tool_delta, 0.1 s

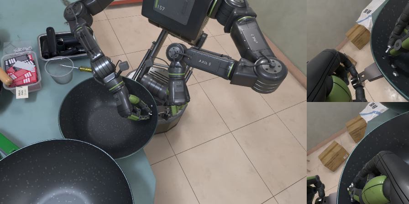R 79 649 365, 87 50 0, -12 21 -97, 0, tips 16 37 124, 16 59 126, 6 44 68, -10 41 61, -21 40 55. L 171 667 396, 2 99 -14, -18 14 97, 12, tips 18 -28 106, 17 -65 108, 6 -45 64, -10 -42 57, -22 -41 52. Camera 750, 13 83 54, 99 -16 0

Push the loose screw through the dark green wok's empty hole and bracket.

R500500500t500505498i501495498m500500501r500499501l500500500 L499500498500500500488t500498499i501507497m500500499r500499499l500500500
